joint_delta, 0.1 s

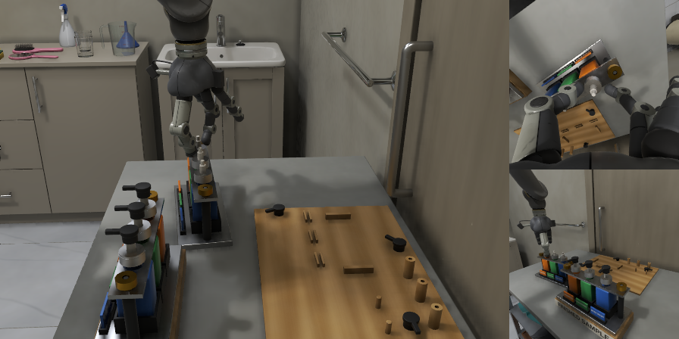R joints -62 32 -16 105 0 50 -52, 414 413 141, 1 3 -100, 22 97 4, 37, tips 0 -31 176, 30 125 157, 0 29 178, -30 125 157. Torso joints 832. Camera 748 -539 537, -20 89 -42, 98 22 0

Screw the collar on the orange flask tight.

R501507502504508486505501t500500500i500500500m500499500r500500500
